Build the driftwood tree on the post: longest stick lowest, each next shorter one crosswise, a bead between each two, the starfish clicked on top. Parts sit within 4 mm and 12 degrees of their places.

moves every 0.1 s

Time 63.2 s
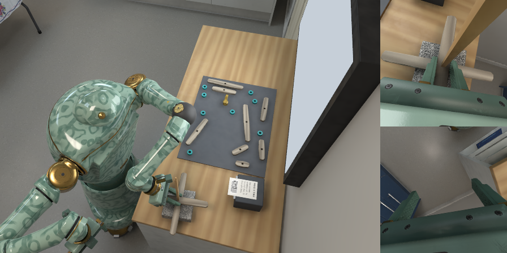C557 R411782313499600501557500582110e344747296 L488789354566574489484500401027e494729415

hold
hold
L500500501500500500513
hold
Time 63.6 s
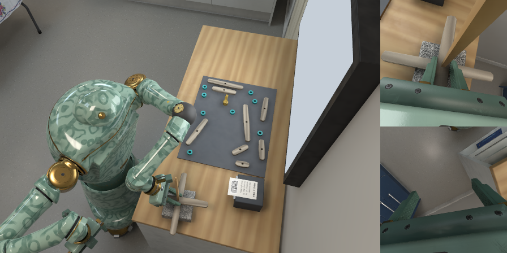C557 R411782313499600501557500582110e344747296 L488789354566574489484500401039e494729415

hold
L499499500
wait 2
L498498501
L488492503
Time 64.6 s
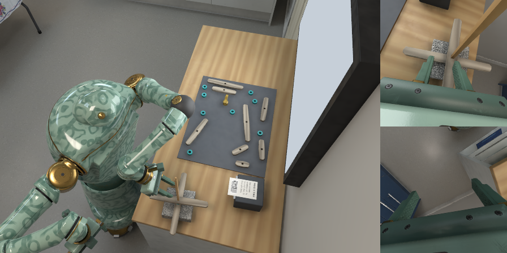C557 R411782313499600501557500582110e344747296 L482780363567574489484500401040e493721418

L526486543500499500500
L535490543500499499500
L538492543501498498500
L539494542501498498500
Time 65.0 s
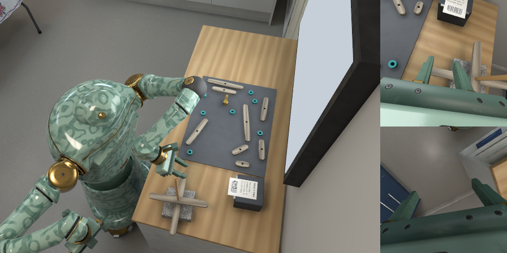C557 R411782313499600501557500582110e344747296 L496776381568573490485500401040e504716437

L540496541
L541498539500499498500
L542499538
L543500536500499498500
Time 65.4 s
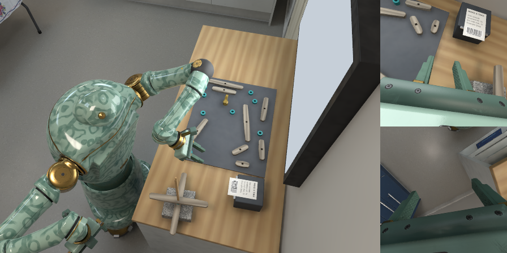C557 R411782313499600501557500582110e344747296 L514775397570571490486500401040e511717460

L543501535500499498500
L544502534500499498500
L544502533500499498500
L545503532500499498500
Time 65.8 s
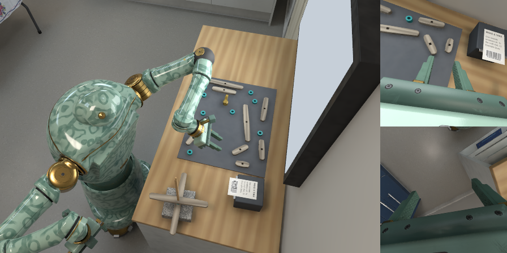C557 R411782313499600501557500582110e344747296 L533776411571569491487500401040e513723482

L546505532500499498500
L546506531500499497500
L546506530500499497500
L547507529500499498500
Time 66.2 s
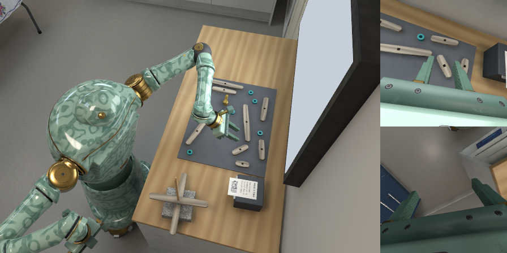C557 R411782313499600501557500582110e344747296 L554779424574567492488500401040e511732499

L548508528500499498500
L547509527499499498500
L546510526499499498500
L543515524500499498500
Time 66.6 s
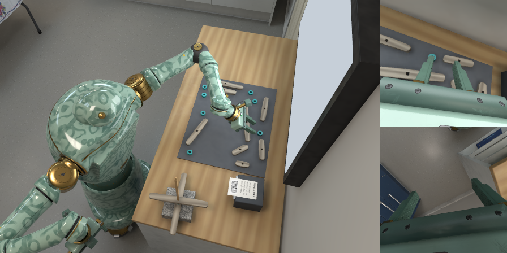C557 R411782313499600501557500582110e344747296 L574783436575566492490500401040e509739508

L537520520500499498500e500512504
L525523513e501509501
L512521507e501507500
L504513503
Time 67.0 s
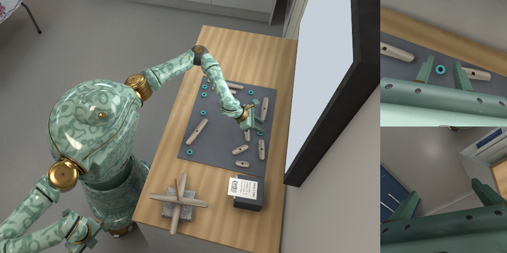C557 R411782313499600501557500582110e344747296 L583792441576565493491500400040e509744509

hold
hold
hold
hold
L501512499
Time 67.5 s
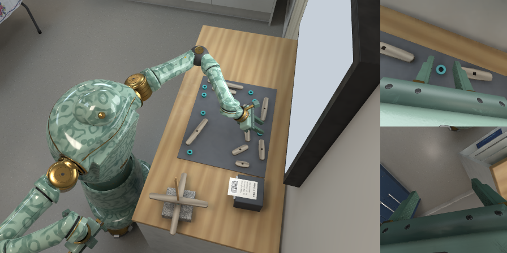C557 R411782313499600501557500582110e344746296 L583793441576565493491500400040e509744509

L502524499
L502526500
L500520500
L499511500
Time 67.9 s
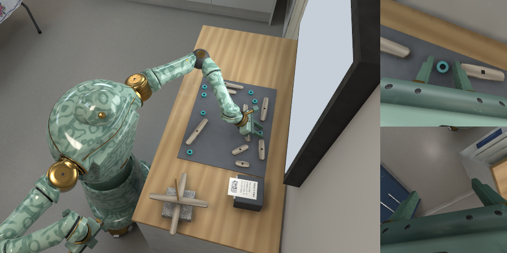C557 R412782313499600501557500582110e344746296 L584802441576565493491500400040e511748507

hold
hold
hold
L500499500500500500460
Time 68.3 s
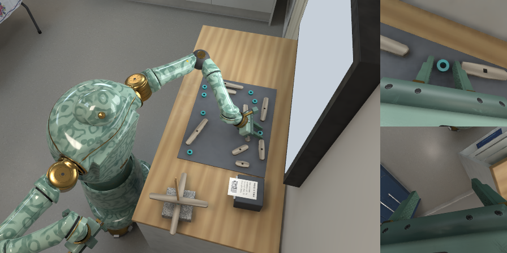C557 R411782313499600501557500582110e344746296 L584803440576565493491500400037e511748507

hold
hold
hold
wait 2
L497485498
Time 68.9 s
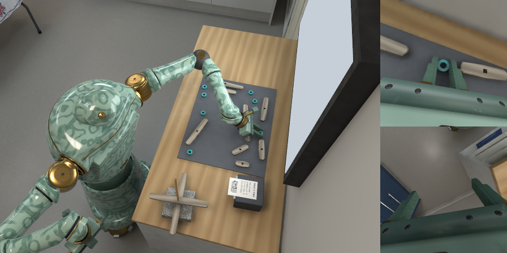C557 R411782313499600501557500582110e344746296 L584803440576565493491500400024e511748507

L494470495
L486460488e499482498
L478458481500501500500e500479495
L470462473e502478490
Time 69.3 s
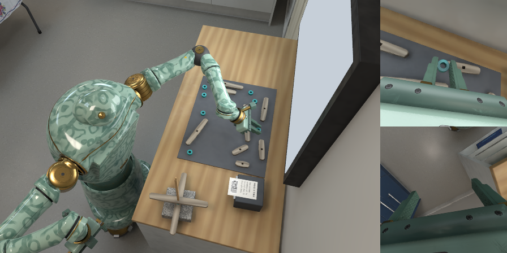C557 R411782313499600501557500582110e344747296 L577786434576564492490500401024e510742507

L466467470e504478484
L464469467
L463471466500501500500
L463472466
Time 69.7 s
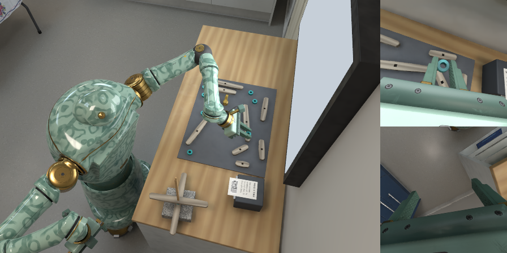C557 R411782313499600501557500582110e344746296 L561774420576564491489500401024e512733498

L463472467500501500500
L462471467
L462471466500501500500e497471464
L463472466e494470464
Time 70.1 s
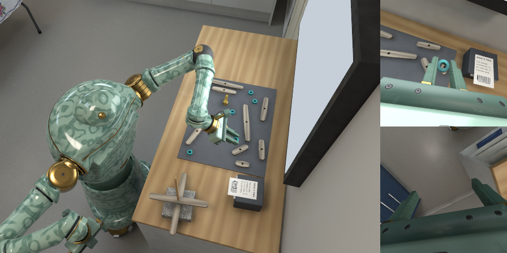C557 R411782313499600501557500582110e344747296 L545762406576564490487500401024e512721485

L464472467500501500500
L463471467
L463472467500501500500
L463472467
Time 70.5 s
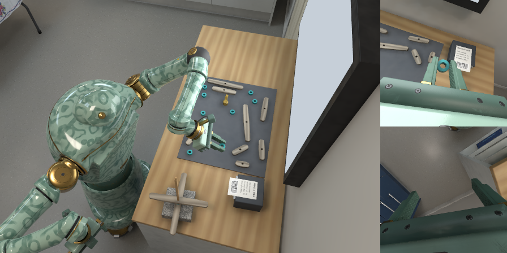C557 R411782313499600501557500582110e344747296 L529750392576564490486500401024e508710469

L463471467500501500500
L463471467
L463471467500502500500
L464472467
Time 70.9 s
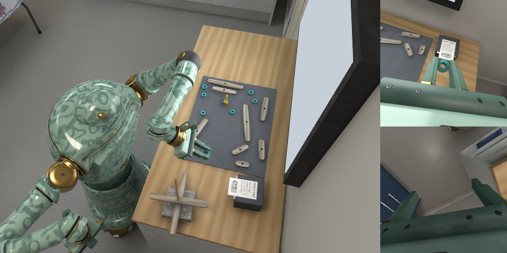C557 R411782313499600501557500582110e344747296 L513738378576564489485501401024e498701454

L464472467499501500500
L462474466499501500500
L461478466
L462487466
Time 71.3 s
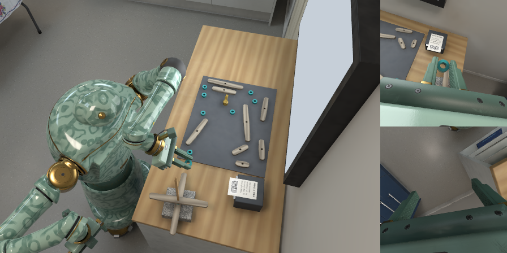C557 R411782313499600501557500582110e344747296 L497728363575565488484500401024e485695439

L466497469
L476507478
L485512488
L494509496
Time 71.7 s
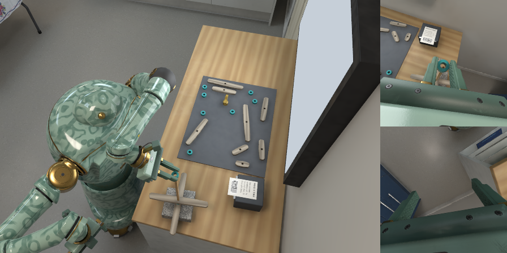C557 R411782313499600501557500582110e344747296 L487731355575564488484500401024e476696428

L498503499500501500500
hold
hold
L501502500
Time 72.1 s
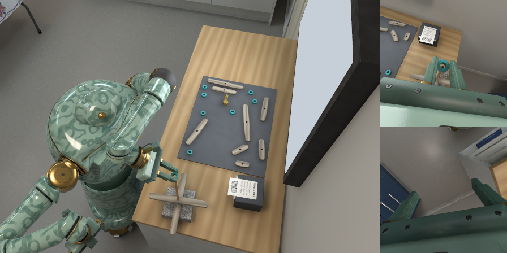C557 R411782313499600501557500582110e344747296 L487732355575565487483500401024e476696428

L502505499
L502509499
L501511500
L500508501
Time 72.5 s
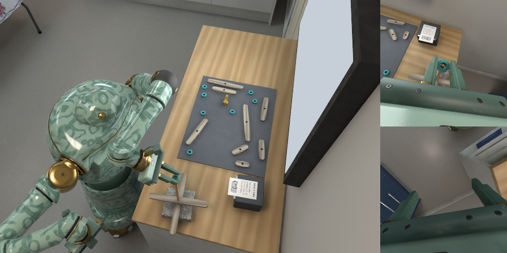C557 R411782313499600501557500582110e344747296 L488736354575564487483500401024e477698427

hold
L499500500
L499500500
L500502500
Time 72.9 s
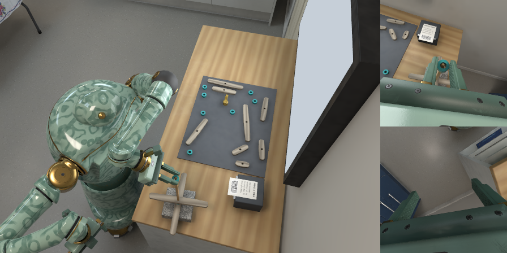C557 R411782313499600501557500582110e344747296 L488736354575564487483500401024e478698426

L500502501
L500501501
hold
hold
L499514501
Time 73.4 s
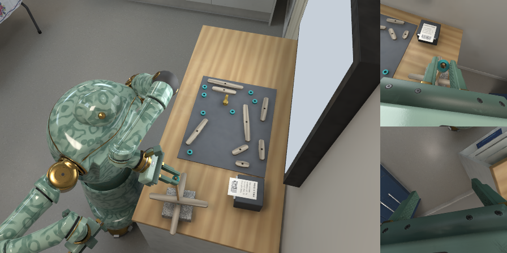C557 R411782313499600501557500582110e344747296 L488737354575564487483500401024e478698426

L499529500
L500541500
L500545501
L499548501
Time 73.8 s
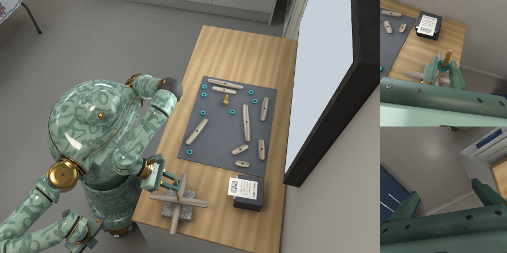C557 R411782313499600501557500582110e344747296 L488750354576564487483500401024e483705423

L499549501
L499549500e512528486
L499547500
L499542501
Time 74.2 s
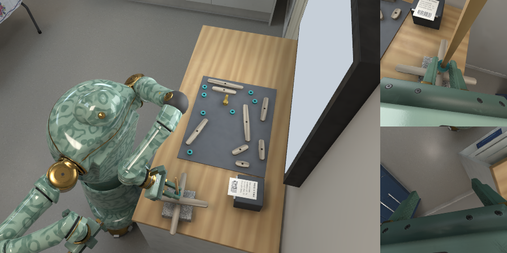C557 R411782313499600501557500582110e344746296 L488774354576564488483500401024e487716417

L499535501
L499526501
L499518501
L499509500
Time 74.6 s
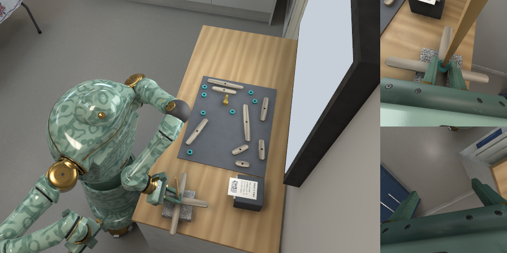C557 R411782313499600501557500582110e344746296 L488786354576564487483500401024e488723413

hold
hold
L500500500500500500500
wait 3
L500500500500500500518
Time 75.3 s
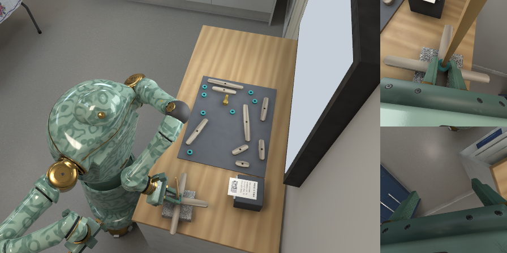C557 R411782313499600501557500582110e344746296 L488786354576564487484500401023e488723413

hold
hold
hold
hold
hold
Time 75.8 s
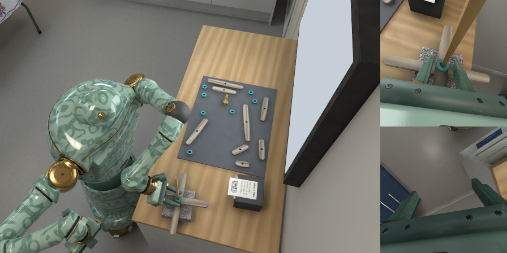C557 R411782313499600501557500582110e344746296 L488787354576564487484500401041e488723413

L488491503
L477482508
L478476520500499500500
L489475534500496501500
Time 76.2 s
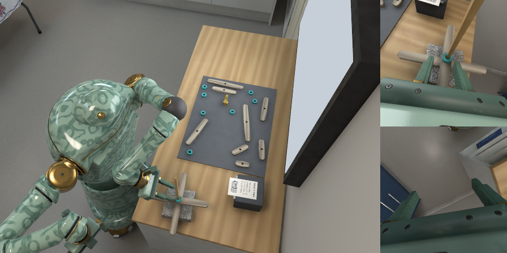C557 R411782313499600501557500582110e344746296 L481779360576564488484500401041e485718414

L506480544500490500500
L519487549501485500500
L525492548501482500500
L526494546501480500500
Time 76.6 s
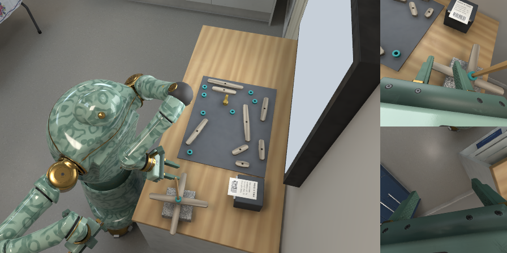C557 R411782313499600501557500582110e344746296 L488774379576564504505500400041e491711425

L528496545500479500500
L529497544500479500500e513491528
L530498543501480500500
L531498542501480500500
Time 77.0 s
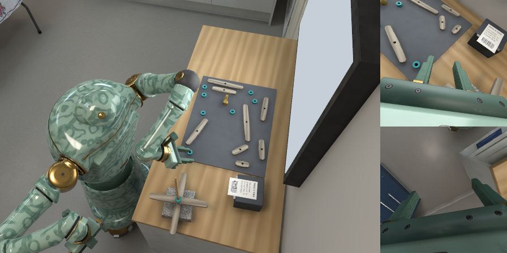C557 R411782313499600501557500582110e344746296 L501773397572564526534500406041e497707436

L532500541500479500500
L533501541500479500500
L534502539501480499500
L534502538501480499500
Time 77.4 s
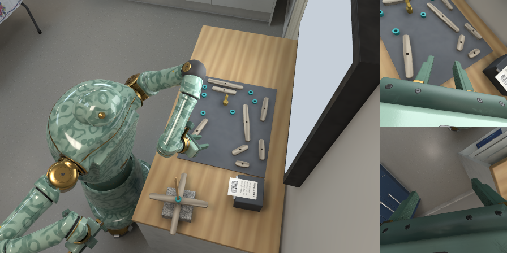C557 R411782313499600501557500582110e344746296 L515773414561564546560500420041e503708449

L535503537500480500500
L536504537500480500500
L537505536501480500500
L537506534501481499500
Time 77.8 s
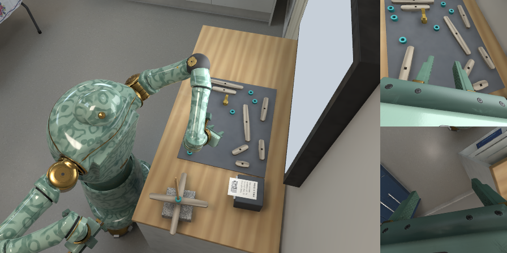C557 R411782313499600501557500582110e344746296 L530775429545565562580501441041e507710460

L537506534500481499500
L537507534500480499500
L538507533501480500500
L539508532501481500500
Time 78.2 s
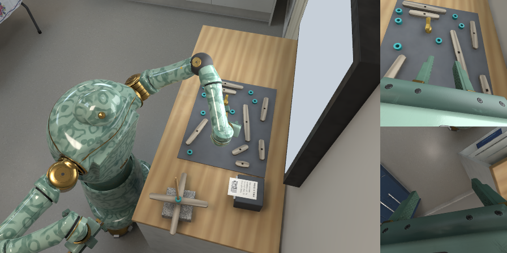C557 R411782313499600501557500582110e344746296 L546778442525565572594501466041e511715466

L539509531500481499500e511521506
L538511531500481499500
L537517529501484499500
L533522525501488499500
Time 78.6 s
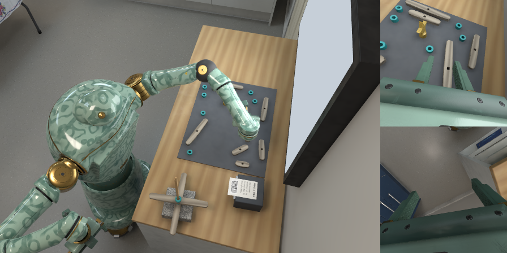C557 R411782313499600501557500582110e344746296 L562784454506564576600501491041e515724466

L523524518500493499500
L513522511500497499500
L505514505
hold
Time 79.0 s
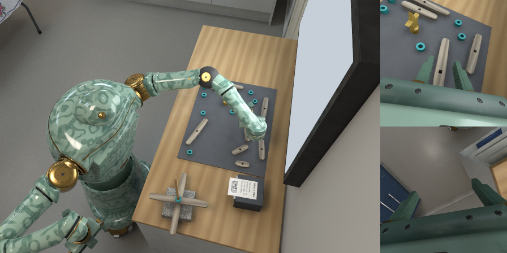C557 R412782313499600501557500582110e344746296 L567792458503564576600500496041e518733465

L500500500500500500500
hold
hold
L500514500
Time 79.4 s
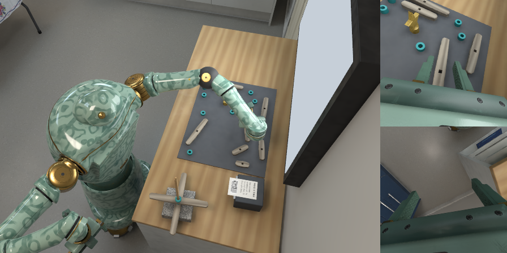C557 R411782313499600501557500582110e344746296 L567792458503564576600500497041e518733465

L500527500500501500500
L500530500
L500523500
L499512501
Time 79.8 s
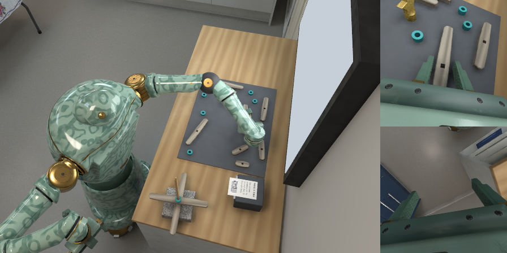C557 R411782313499600501557500582110e344746296 L568804458503564577600501496041e519740464

hold
hold
hold
L500499500500500500460
hold
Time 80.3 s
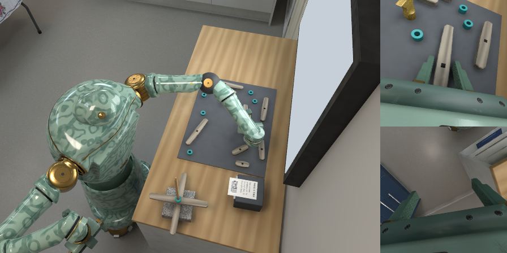C557 R411782313499600501557500582110e344746296 L568804458503564577600500496027e520741464

hold
hold
hold
hold
L498486498
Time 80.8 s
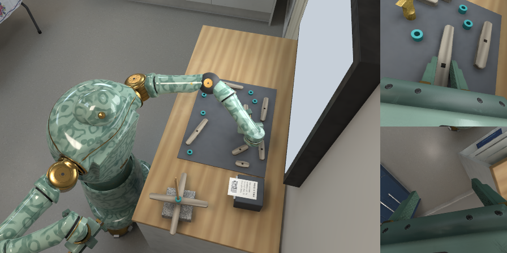C557 R411782313499600501557500582110e344746296 L568804458503564577600501496027e520741464

L495471494500501500500
L490462487500506500500
L485462481500511500500
L484469479500515500500
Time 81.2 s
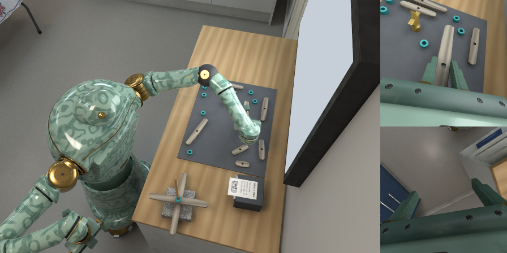C557 R411782313499600501557500582110e344746296 L563789452512564576599500484027e517729465

L485477481500517500500
L487483482500518500500
L487485482500519501500
L487487482500519501500
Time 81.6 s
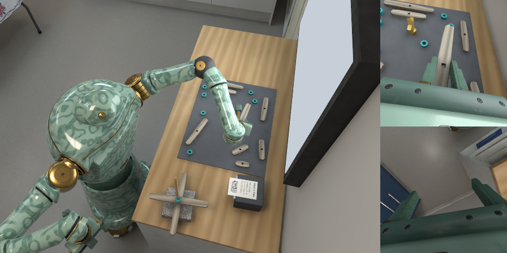C557 R411782313499600501557500582110e344746296 L557781444533564569590500457027e514721467

L487487482500519500500
L487487482499519500500
L487487483499518501500
L487487483500518501500
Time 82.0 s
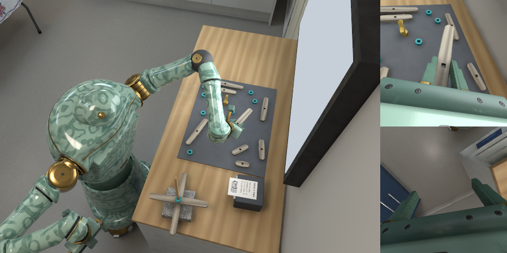C557 R411782313499600501557500582110e344746296 L552776436550565557575500434027e511715470

L487487482500519500500
L487487481500519500500
L486487482500519500500
L486487482500519500500
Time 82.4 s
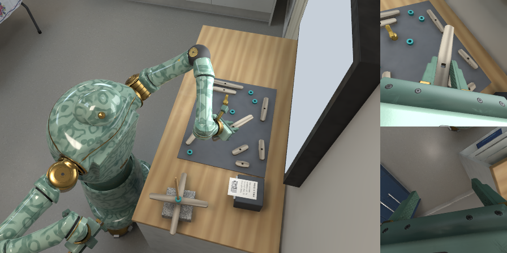C557 R411782313499600501557500582110e344746296 L547771429563564543556500417027e508711473

L487487482500519501500
L487487482499518501500
L486487482499518500500
L486487482500519500500
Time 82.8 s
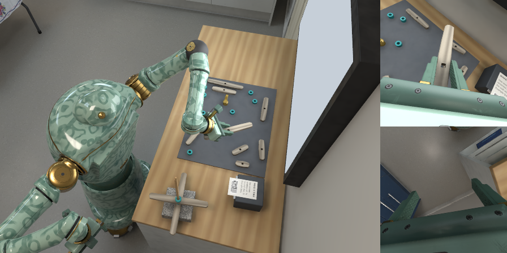C557 R411782313499600501557500582110e344746296 L540765420574564521528500404027e506708477

L487487482500519500500
L487487481500519500500
L486487481500519500500
L486487482500519501500
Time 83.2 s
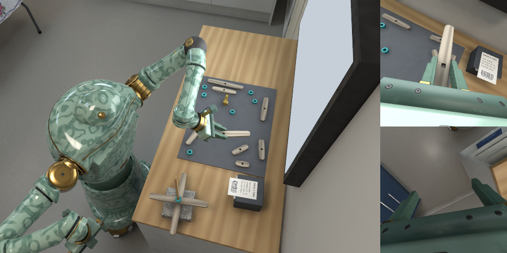C557 R411782313499600501557500582110e344746296 L534760412577564500500501400027e505707481

L486487482499519501500
L486487482499519500500
L486487482499519500500
L486487481500519500500
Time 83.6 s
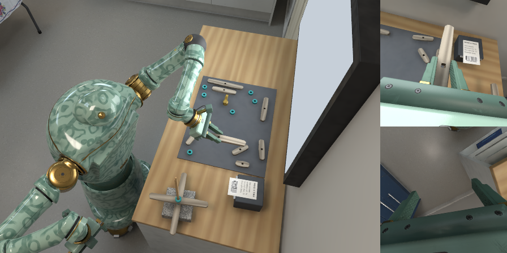C557 R411782313499600501557500582110e344746296 L528754404573564479472500404027e505708485

L486487481500519500500
L486487482500519500500
L486487482499519500500
L485487482499519501500
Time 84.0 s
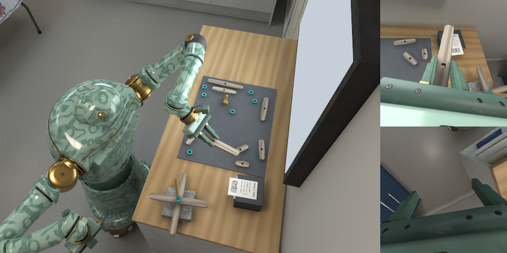C557 R411782313499600501557500582110e344746296 L522749396565564459446500416027e505710488

L485487482500520501500
L486487482500520500500
L486487482499519500500
L485487482499519500500
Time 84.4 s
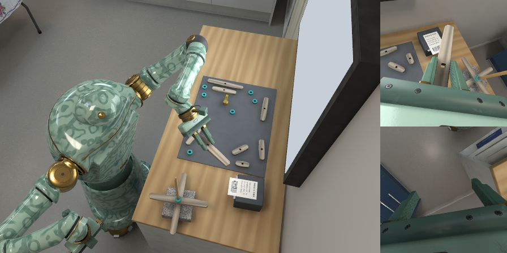C557 R411782313499600501557500582110e344746296 L516743389550564442425500434027e507713490

L485487482500519500500
L485486482500519500500
L485487482499519500500
L485487482499519500500
